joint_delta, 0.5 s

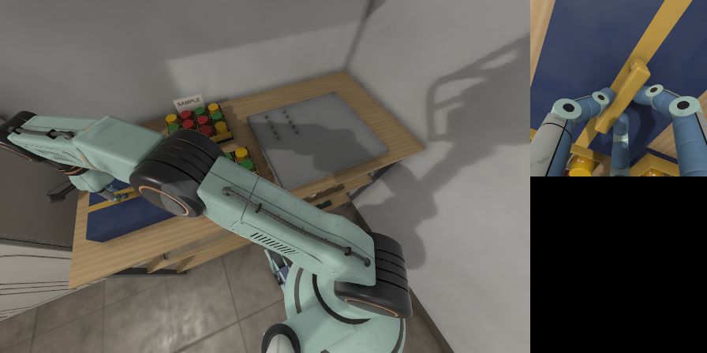R joints -50 52 43 -8 78 52, 420 512 920, -1 0 -100, 100 -1 -1, 23, tips 0 -12 149, 18 14 148, -19 14 147. Torso joints 203. Base. Camera 37 185 1433, 44 -19 -88, -39 -92 0

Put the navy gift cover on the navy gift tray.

R500449475502574490485t500520489i495486496m505486495
